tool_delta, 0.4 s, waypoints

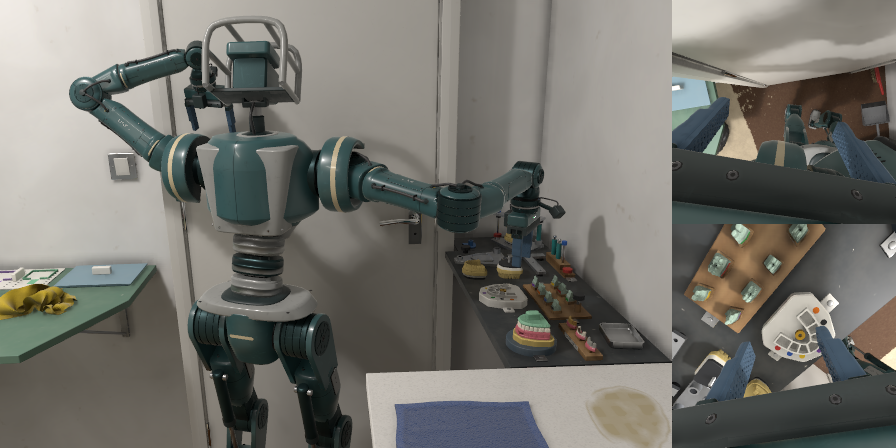R 444 516 1365, 0 100 0, -56 0 -83, 66. L -351 209 1655, 5 95 31, 93 7 -36, 110. Base. Camera 632, -1 29 96, 100 3 0

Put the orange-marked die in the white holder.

R530472524500500574471 L500500500 B500500500
